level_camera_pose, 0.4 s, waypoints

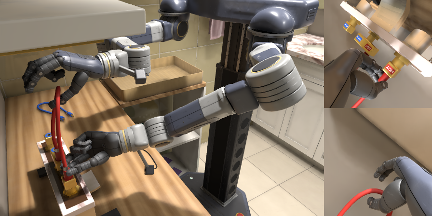R -250 241 471, -69 57 -45, -48 -82 -31, 45, tips 15 17 124, 23 77 126, 7 76 125, -10 41 64, -21 39 60. L -224 426 446, -65 -2 -76, 73 -27 -62, 7, tips 20 -32 124, 23 -58 127, 6 -51 125, -10 -43 56, -22 -41 51. Base. Camera 1432, 0 50 86, 100 0 0
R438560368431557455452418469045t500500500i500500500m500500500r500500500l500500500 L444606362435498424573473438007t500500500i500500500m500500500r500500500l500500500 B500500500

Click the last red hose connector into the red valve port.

R437561367431557455452418469044i500499500r500500501 L444606361435501424572468438000t503451470i494530485m497523484r500500499
